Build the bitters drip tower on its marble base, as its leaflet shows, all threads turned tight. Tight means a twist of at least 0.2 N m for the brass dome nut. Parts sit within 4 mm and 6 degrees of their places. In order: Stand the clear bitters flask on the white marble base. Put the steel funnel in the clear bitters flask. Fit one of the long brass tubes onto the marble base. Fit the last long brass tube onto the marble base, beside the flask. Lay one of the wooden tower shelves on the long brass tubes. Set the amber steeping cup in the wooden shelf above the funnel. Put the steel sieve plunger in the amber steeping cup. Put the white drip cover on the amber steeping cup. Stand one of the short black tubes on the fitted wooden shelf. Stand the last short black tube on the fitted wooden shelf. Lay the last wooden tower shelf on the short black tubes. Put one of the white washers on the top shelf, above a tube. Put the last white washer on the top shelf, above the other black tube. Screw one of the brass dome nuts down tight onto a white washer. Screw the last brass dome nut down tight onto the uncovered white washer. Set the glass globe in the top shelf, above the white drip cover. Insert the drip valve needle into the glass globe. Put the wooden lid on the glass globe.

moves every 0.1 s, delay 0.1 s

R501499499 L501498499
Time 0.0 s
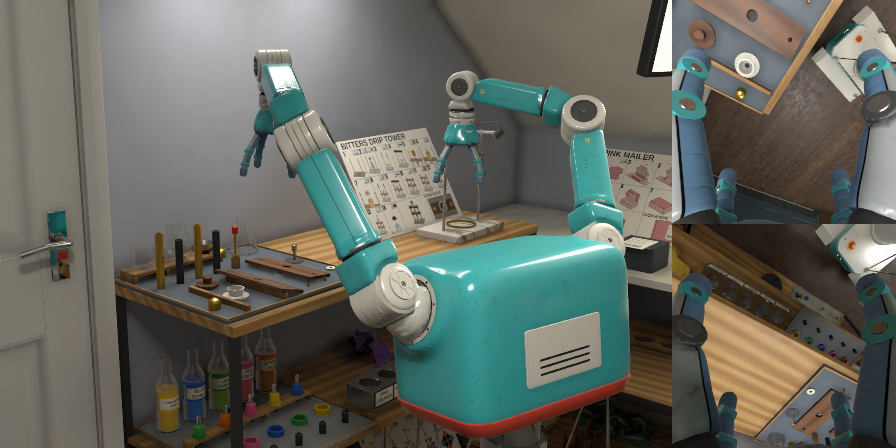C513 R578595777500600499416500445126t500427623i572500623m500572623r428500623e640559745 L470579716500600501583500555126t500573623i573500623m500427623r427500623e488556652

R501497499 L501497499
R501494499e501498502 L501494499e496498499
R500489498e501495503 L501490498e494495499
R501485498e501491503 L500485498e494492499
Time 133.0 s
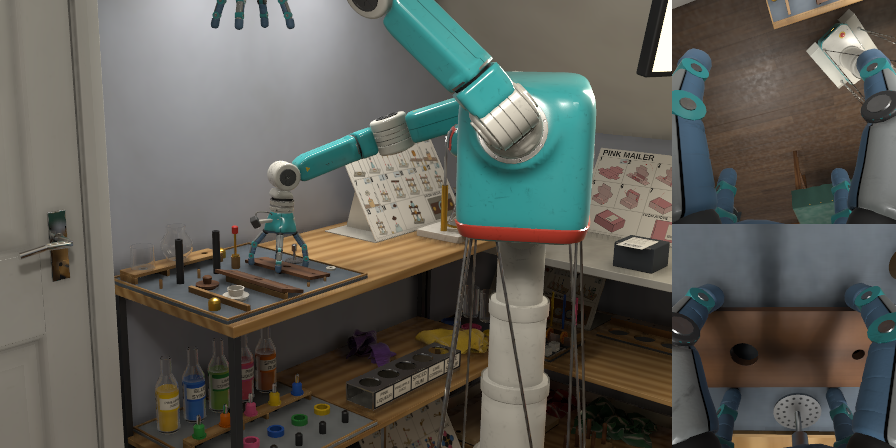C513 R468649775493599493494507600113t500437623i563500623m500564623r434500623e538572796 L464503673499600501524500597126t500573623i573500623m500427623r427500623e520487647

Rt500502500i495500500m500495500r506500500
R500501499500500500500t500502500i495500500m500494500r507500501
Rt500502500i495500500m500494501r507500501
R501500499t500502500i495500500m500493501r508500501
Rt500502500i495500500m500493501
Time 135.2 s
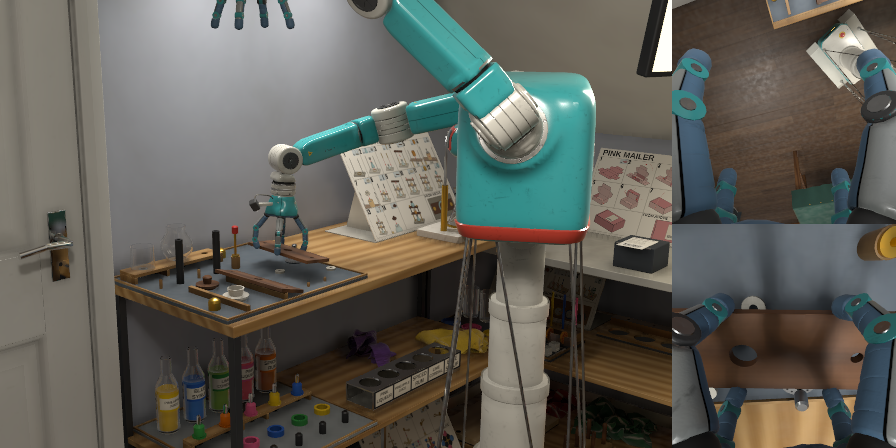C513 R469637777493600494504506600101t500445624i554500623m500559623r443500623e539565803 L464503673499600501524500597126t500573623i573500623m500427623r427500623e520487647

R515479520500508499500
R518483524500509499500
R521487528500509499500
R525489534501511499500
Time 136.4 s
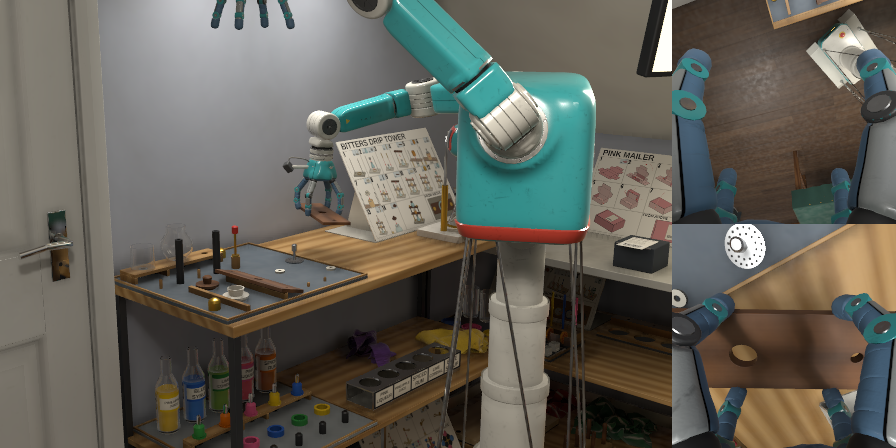C513 R492623808493600498541505591101t500445624i554500623m500559623r443500623e562554833 L464503673499600501524500597126t500573623i573500623m500427623r427500623e520487647

R501498500
B499500500
B492500499
B478500496
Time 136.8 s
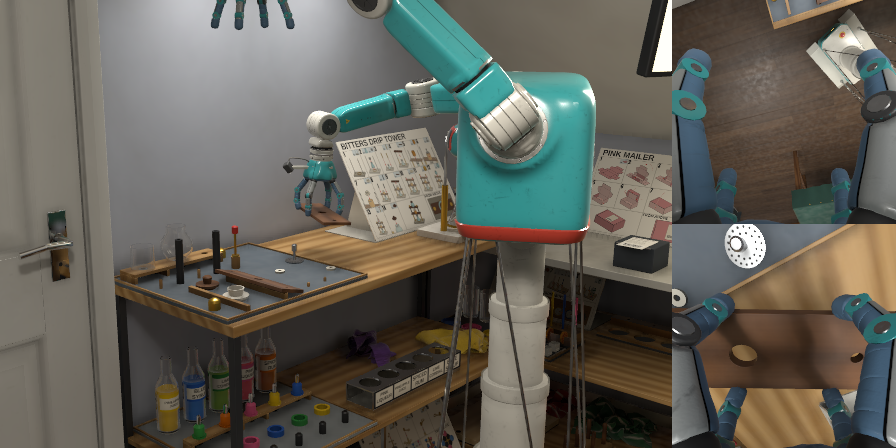C513 R492623808494600498541504591100t500445624i554500623m500559623r443500623e562554833 L464503673499600501524500597126t500573623i573500623m500427623r427500623e521487647

B464500494
B454500494
B447499492
B445500489
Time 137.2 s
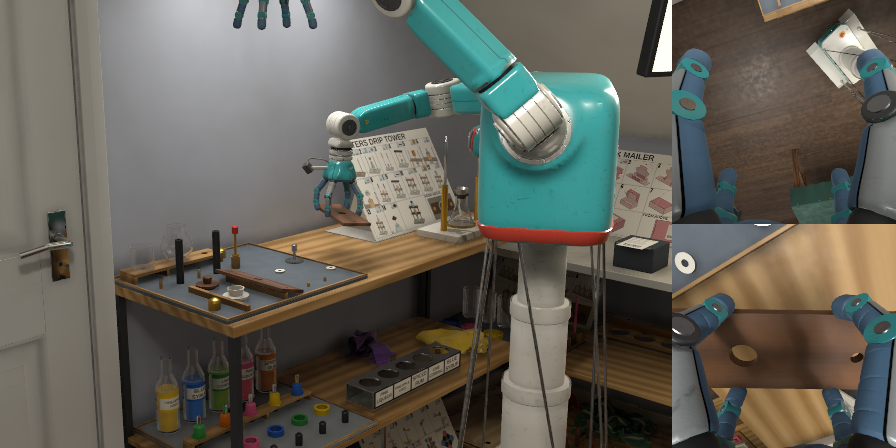C513 R508622806494600498542504590100t500445624i554500623m500559623r443500623e578554830 L477502672499600501526500597126t500573623i573500623m500427623r427500623e534486644

B448500487
B455499489
B468499491
Ri477501499r525501499 B483499492
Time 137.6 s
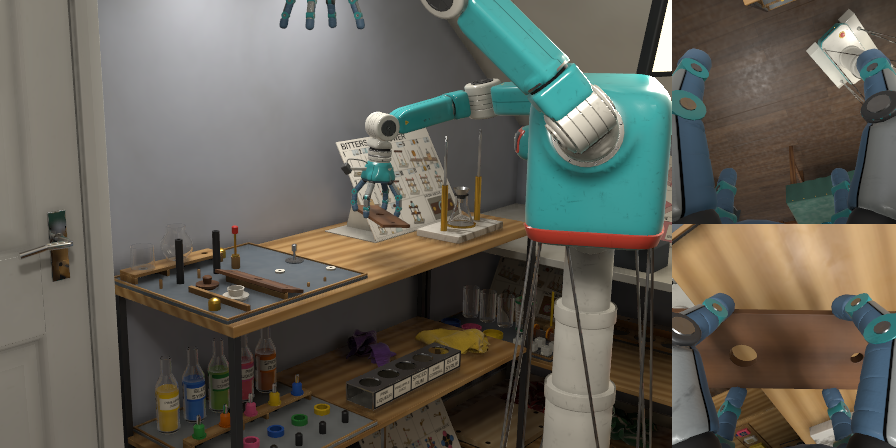C513 R531622802493600498544504590100t500445624i554500623m500559623r443500623e601554825 L498503668499600501528500596126t500573623i573500623m500427623r427500623e554487640

R496501501500500499500
hold
hold
hold
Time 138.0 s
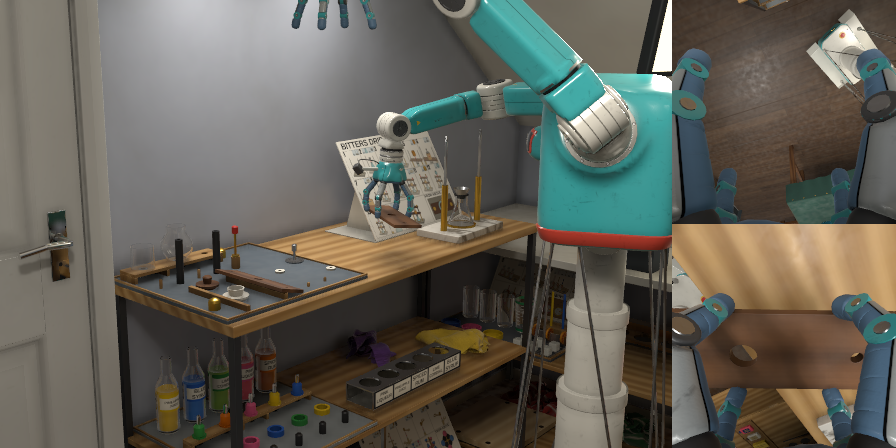C513 R536623802494600498545504589100t500445624i554500623m500559623r443500623e607554824 L500503670499600501529500596126t500573623i573500623m500427623r427500623e557487640

R505496499
hold
hold
hold
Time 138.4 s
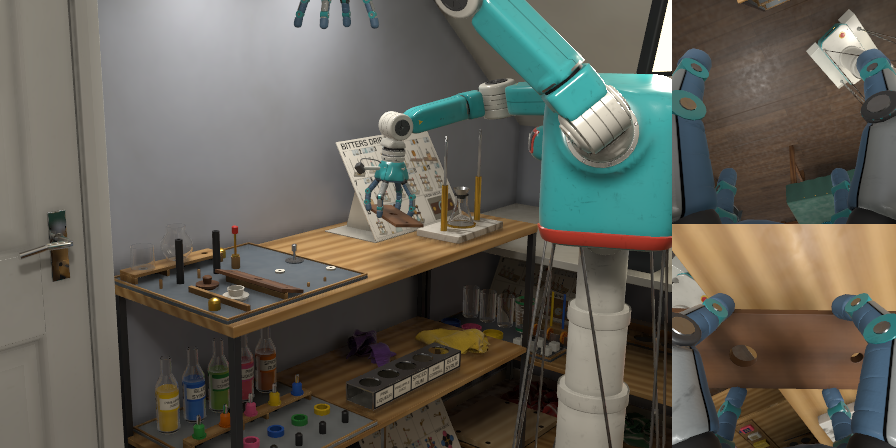C513 R537622802494600499546504589100t500445624i554500623m500559623r443500623e607554824 L502503669499600501529500596126t500573623i573500623m500427623r427500623e557487640

hold
R505492502500502500500 B500500500
R507486507500504500500
R511475514500506500500
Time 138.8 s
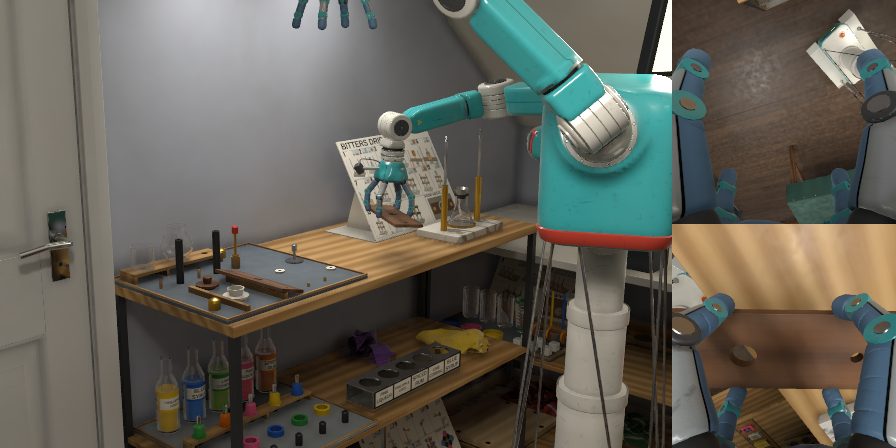C513 R537622803494600499547504588100t500445624i554500623m500559623r443500623e608553824 L501503669499600501529500596126t500573623i573500623m500427623r427500623e557487640

R516465519500509499500
R520457523500511499500
R523454524500512499500
R523454525500513499500
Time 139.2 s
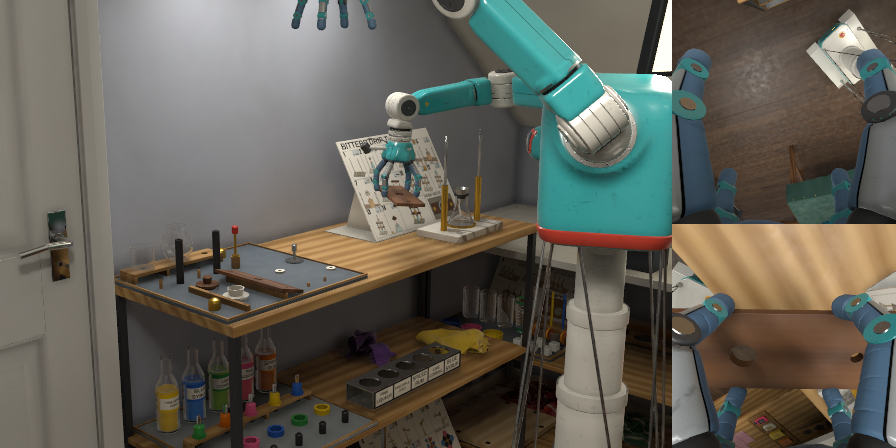C513 R543608810495600500557503582100t500445624i554500623m500559623r443500623e615546829 L501503669499600501529500596126t500573623i573500623m500427623r427500623e557487640

R522454526500513498500
R522454525500513498500
R522454525500513499500i476501499r525501499
R523455526500513499500
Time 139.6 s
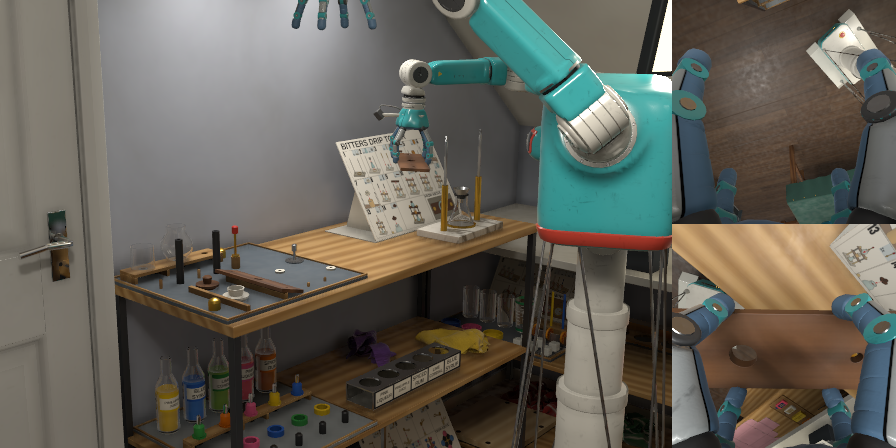C513 R553589821497600500572502569100t500445624i554500623m500559623r443500623e626536833 L501503669499600501529500596126t500573623i573500623m500427623r427500623e557487640

R524456528500513499500
R526460531500512499500
R528464533500512499500
R531472536500513498500
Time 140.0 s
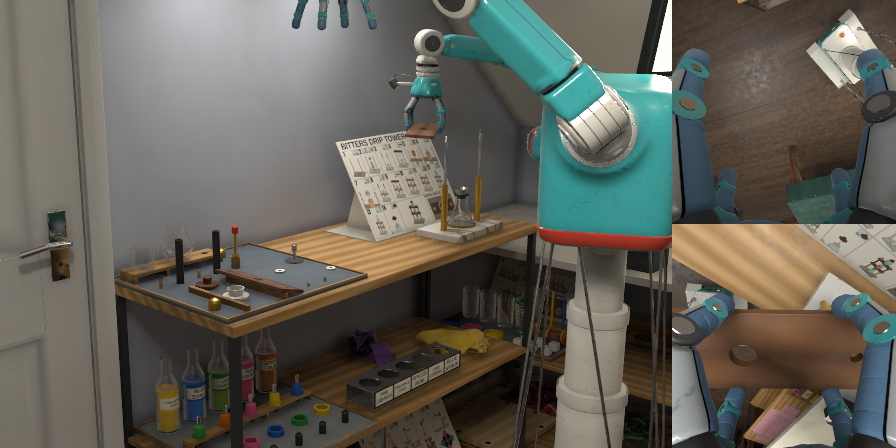C513 R563571834498600501584501554100t500445624i554500624m500559623r443500623e636529834 L501503669499600501529500596126t500573623i573500623m500427623r427500623e557487640

R533479538500513498500
R535487540500512499500
R535494541499512499500
R536501542499512499500t500514500i476501498m501474499r524501499
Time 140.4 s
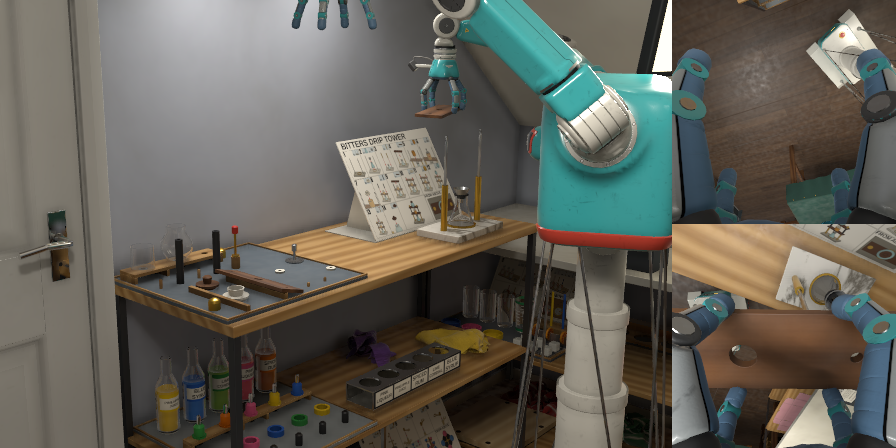C513 R577562850500600501593500537100t500445624i554500624m500559623r443500623e646526834 L501503669499600501529500596126t500573623i573500623m500427623r427500623e557487640

R536506542500513499500i476501498m501474499r524501499
R534511540500513499500i476501498r525501499
R530516536500512499500i476501498m501475500r524501499
R522523526500510499500i476501498m501475500r524501499
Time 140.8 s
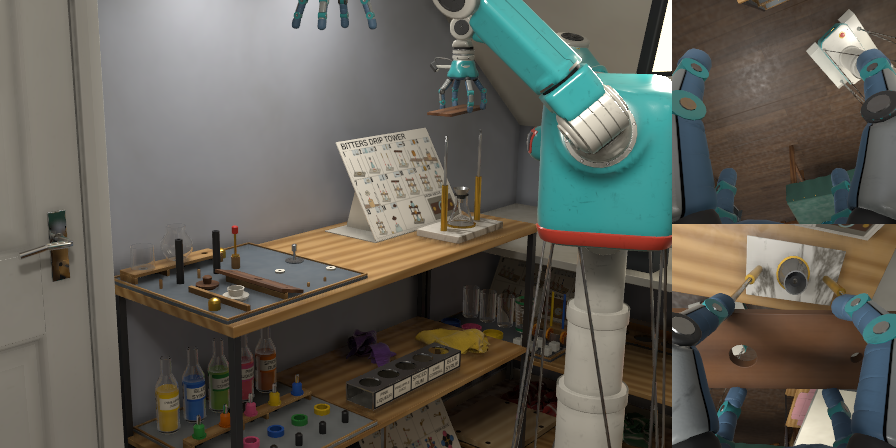C513 R593564868501600500598499518100t500445624i554500624m500559623r443500623e654526834 L501503669499600501529500596126t500573623i573500623m500427623r427500623e557487640

R514527515500508499500i476501499m501475500r524501500
R507522506500505500500i476501499m501475500r524501500
R502513501500502500500i476501498m501475500r524501499
R501505499i476501498m501475500r524501499
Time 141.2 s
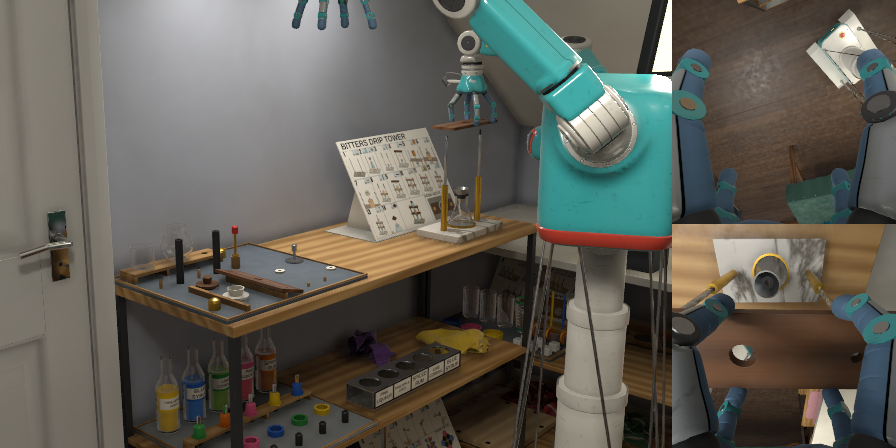C513 R599575876502600499600498506100t500445624i554500624m500559623r443500623e657527834 L501503669499600501529500596126t500573623i573500623m500427623r427500623e557487640

R500501499i476501498m501475500r524501499
Ri476501498m501475500r524501499
Ri476501498m501475500r524501499
R501498500i476501498m501475500r524501499
R500499501i476501498m501475500r524501499
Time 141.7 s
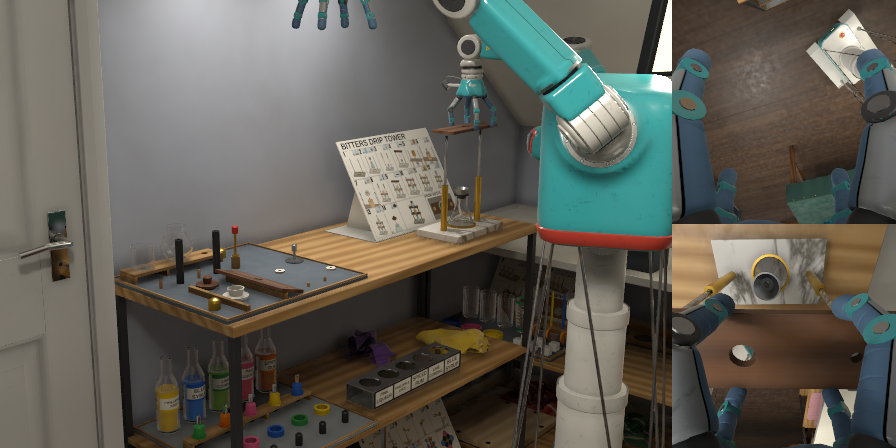C513 R599577876502600499600498506100t500445624i554500624m500559623r443500623e657528834 L501503669499600501529500596126t500573623i573500623m500427623r427500623e557487640

R499501503i476501498m501475500r524501499
R499502503500499501500i476501498m501475500r524501499
R500502503i476501498m501475500r524501499
R501503502i476501498m501475500r524501499
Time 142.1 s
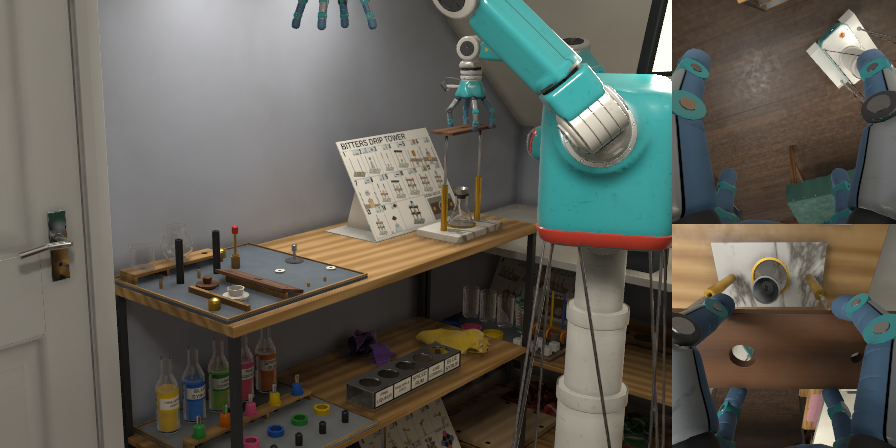C513 R599578877502600499600498507100t500445624i554500624m500559623r443500623e656528834 L501503669499600501529500596126t500573623i573500623m500427623r427500623e557487640

R501504501i476501498m501475500r524501499
R501504500i476501498m501475500r524501499
R500504499i476501498m501475500r524501499
R501503499i476501498m501475500r524501499
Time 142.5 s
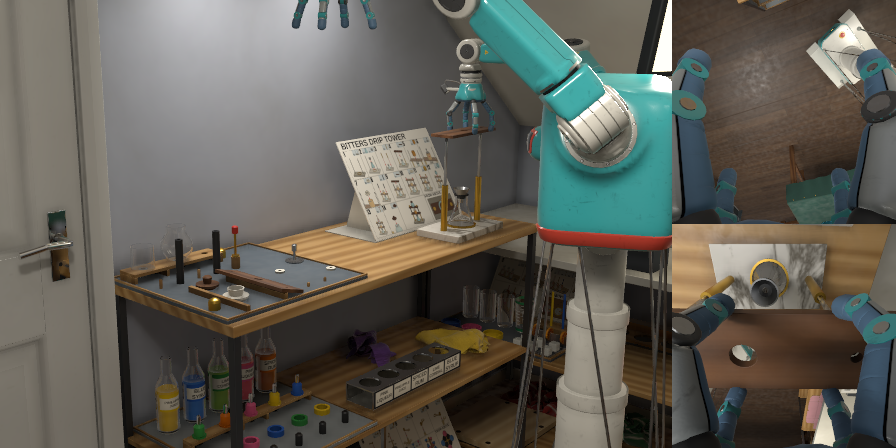C513 R599580877502600499600498507100t500445624i554500624m500559623r443500623e656529835 L501503669499600501529500596126t500573623i573500623m500427623r427500623e557487640

R501503500i476501498m501475500r524501499
R501504500i476501498m501475500r524501499
R501504500i476501498m501475500r524501499
R501504500i476501498m501475500r524501499
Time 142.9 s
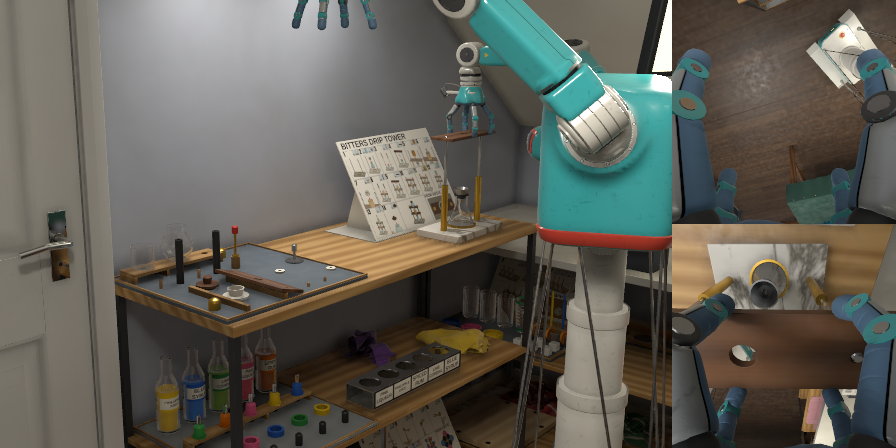C513 R599583877502600499600498507100t500445624i554500624m500559623r443500623e656529835 L501503669499600501529500596126t500573623i573500623m500427623r427500623e557487640

R501504499i476501498m501475500r524501499
Ri476501498m501475500r524501499
R501498500i476501499m501475500r524501500
Ri476501499m501475500r524501500
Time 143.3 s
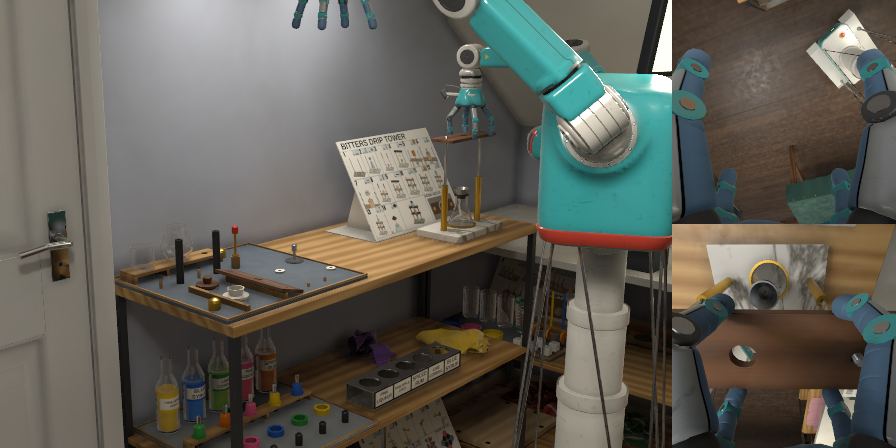C513 R599583877501600499600499507100t500445624i554500624m500559623r443500623e656530835 L501503669499600501529500596126t500573623i573500623m500427623r427500623e557487640

Ri476501498m501475499r524501499
Ri476501498m501475500r524501499
Ri476501498m501475500r524501499
Ri476501498m501475500r524501499
R501499499i476501498m501475499r524501499
R500500498i476501498m501475499r524501499
R501500498i476501498m501475499r524501499
R502500499i475501498m501475500r524501499
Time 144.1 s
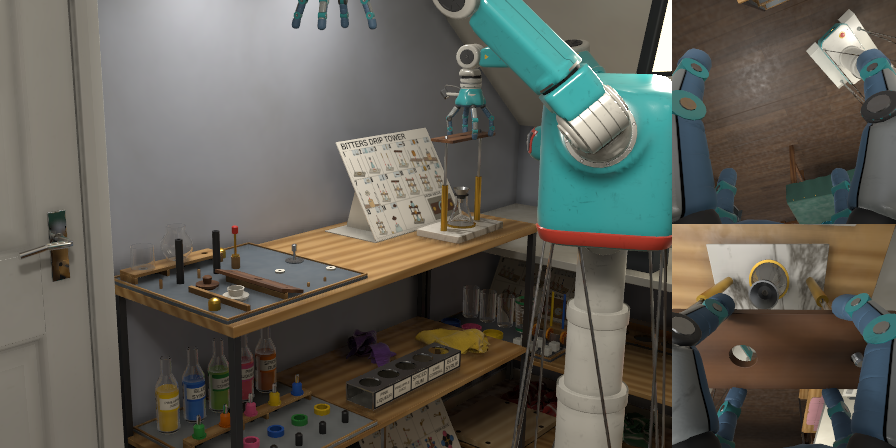C513 R599584877501600499600499507100t500445624i554500624m500558623r443500623e656530835 L501503669499600501529500596126t500573623i573500623m500427623r427500623e557487640

R503500500501501500500i475501498m502475500r524501499
R502499502500500500500i475501498m502475500r524501499
R501499502i475501499m502475500r524501500
R499499500500501500500i475501499m502475500r524501500
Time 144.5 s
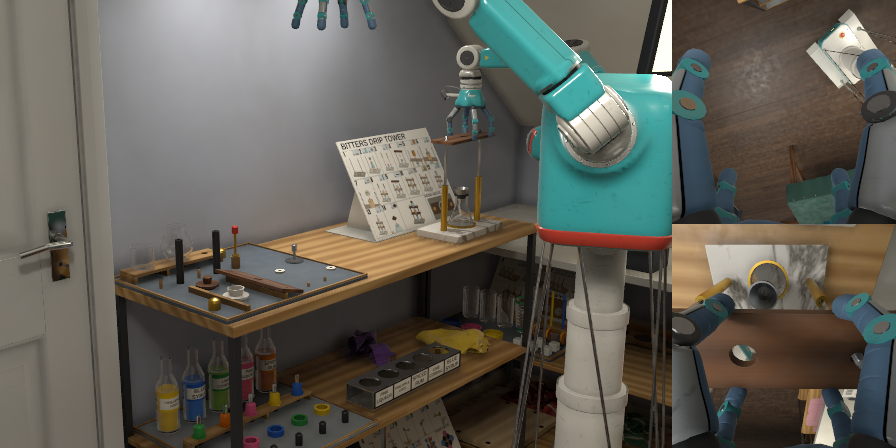C513 R599584877502600499600498507100t500445624i554500624m500558623r443500623e656530835 L501503669499600501529500596126t500573623i573500623m500427623r427500623e557487640

R499500499i475501498m502475500r524501499
R500500499i475501498m502475500r524501499
R501500499i475501498m502475500r524501499
Ri475501498m502475500r524501499
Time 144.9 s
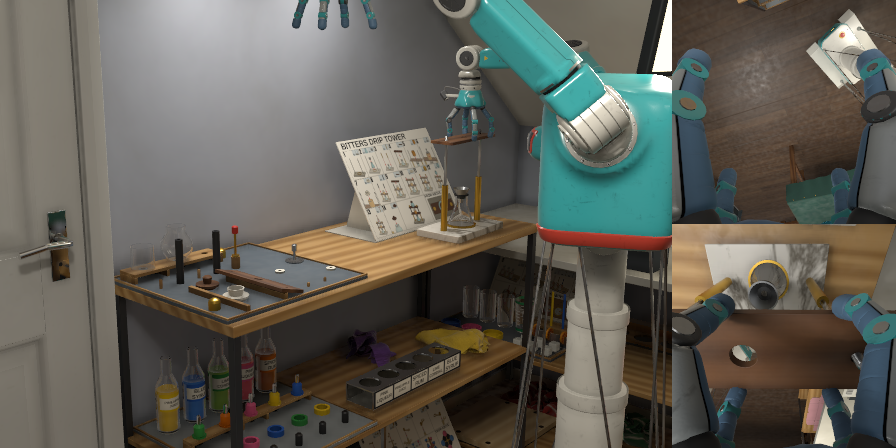C513 R599585877502600499600498507100t500445624i554500624m500558623r443500623e656530835 L501503669499600501529500596126t500573623i573500623m500427623r427500623e557487640

Ri475501498m502475500r524501499
Ri475501498m502475500r524501499
Ri475501498m502475500r524501499
R501500500i476500498m500474500r526500499
R501503500500500501500
R501509500
R501518500
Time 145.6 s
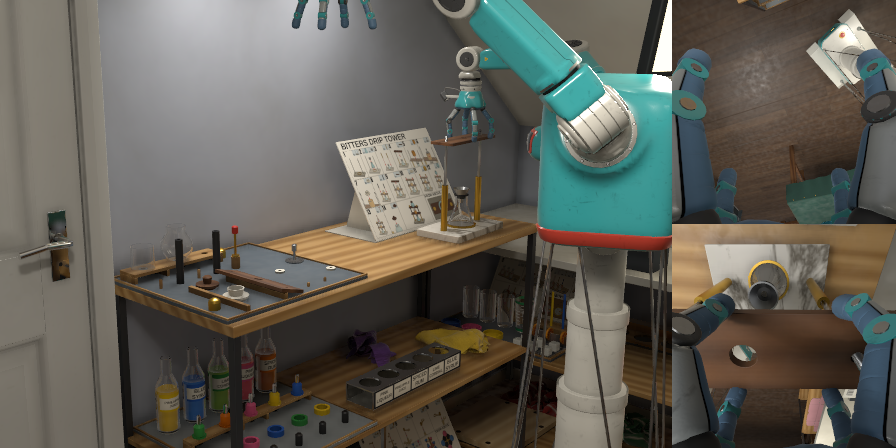C513 R599586877501600499600499507100t500445624i554500624m500558623r443500623e656530835 L501503669499600501529500596126t500573623i573500623m500427623r427500623e557487640

R501525500
R501529500
R500531499
R500532499
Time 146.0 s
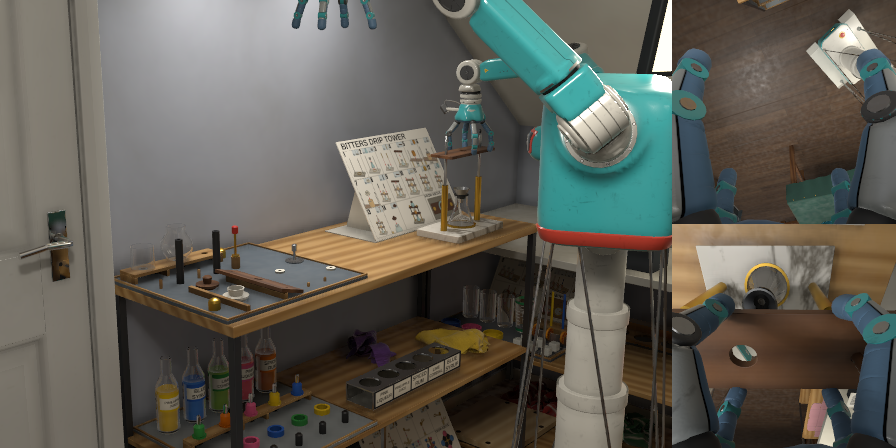C513 R599596877501600499600499507100t500445624i554500624m500558623r443500623e656533835 L501503669499600501529500596126t500573623i573500623m500427623r427500623e557487640

R501530500
R501526500
R501520500
R501513500
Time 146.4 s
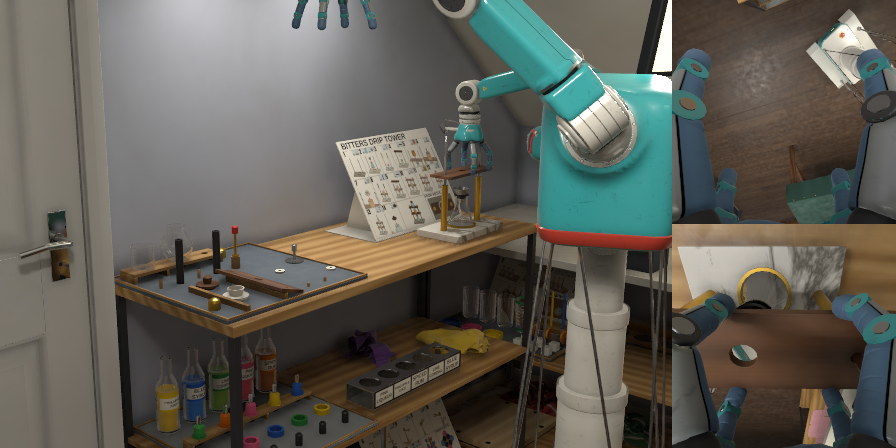C513 R599610877501600499600499507100t500445624i554500624m500558623r443500623e654537836 L501503669499600501529500596126t500573623i573500623m500427623r427500623e557487640

R501507500
hold
hold
R501500500t500508500i486500500m500484501r516500501
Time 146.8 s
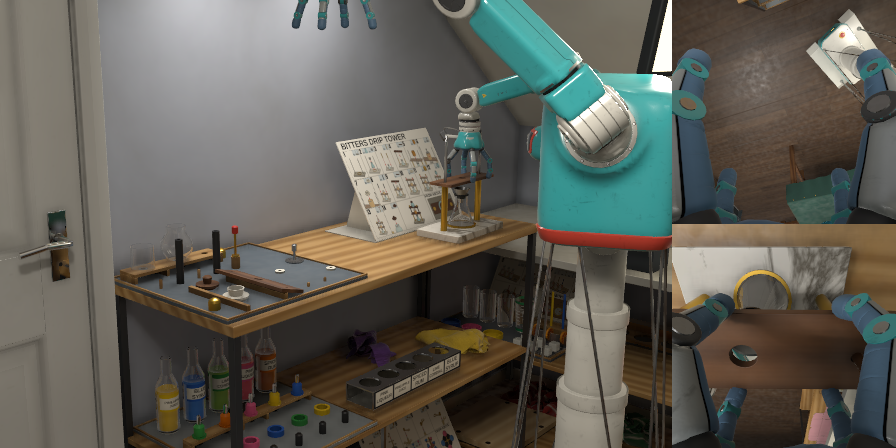C513 R599614877501600499600499507102t500444624i555500623m500560623r442500623e654539836 L501503669499600501529500596126t500573623i573500623m500427623r427500623e557487640

Rt500501500i498500500m500497500r503500500
Rt500499500i501500500m500501500r499500500
Rt500498500i502500500m500502500r498500500
Rt500497500i503500500m500503500r497500500
Rt500493500i507500500m500506500r494500500
Rt500492500i508500500m500507500r494500500
Rt500495500m500503500r497500500
R500498499m500499500
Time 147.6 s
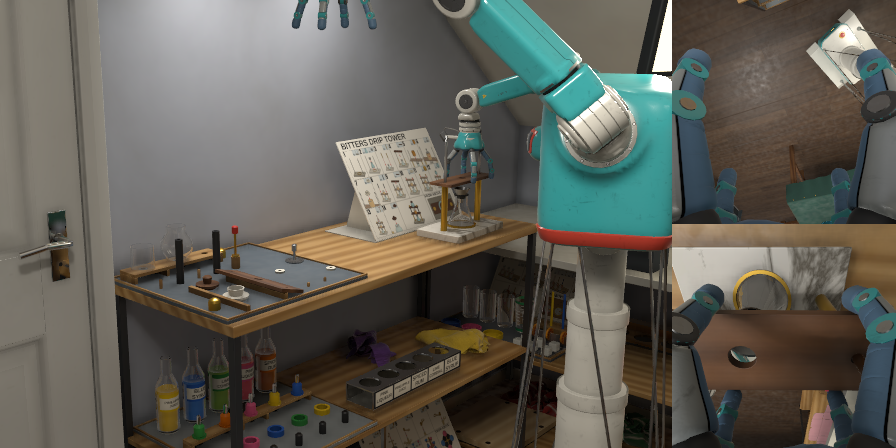C513 R599614877501600499600499507118t500435624i563500624m500567623r435500623e654539837 L501503669499600501529500596126t500573623i573500623m500427623r427500623e557487640

hold
R501496500
R501490500
R500481499500499501500t500508499i494500499m500493500r507500500
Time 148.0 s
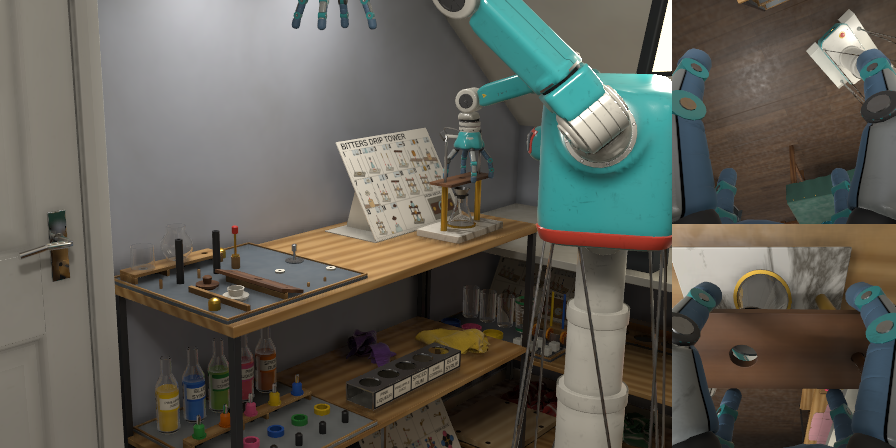C513 R599613877501600499600499507116t500435624i565500624m500565623r435500623e654539836 L501503669499600501529500596126t500573623i573500623m500427623r427500623e557487640

R500470498500498501500t500513499i489500499m500488500r513500500
R498462495500497500500t500511500i489500500m500488500r512500500
R495461491500496500500t500507500i488500500m500488500r512500500
R491466485500496500500t500504500i487500500m500488500r512500500
